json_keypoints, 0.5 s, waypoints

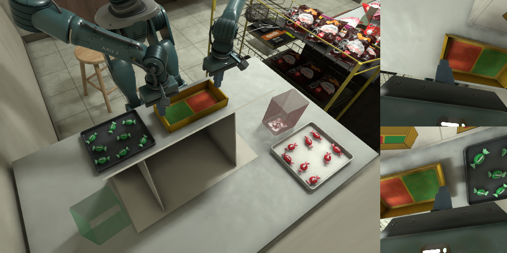R 515 -169 55, 1 -1 -100, -6 -100 1, 0. L 526 59 69, 0 0 -100, -6 -100 0, 0. Base. Camera 971 -383 652, -48 35 -81, 58 82 1
{"right": {"points": [513.9, -168.3, 175.2, 515.4, -159.0, 55.1, 514.2, -179.0, 55.2]}, "left": {"points": [526.4, 59.4, 189.5, 525.9, 49.2, 69.5, 527.1, 69.2, 69.5]}, "base": [0.0, 0.0, 0.000]}

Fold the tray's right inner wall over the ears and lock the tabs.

{"right": {"points": [514.1, -171.0, 188.2, 515.0, -159.5, 68.3, 513.6, -182.0, 68.2]}, "left": {"points": [529.3, 58.7, 188.4, 528.0, 47.6, 68.4, 529.3, 69.6, 68.4]}, "base": [0.1, -0.1, 0.000]}
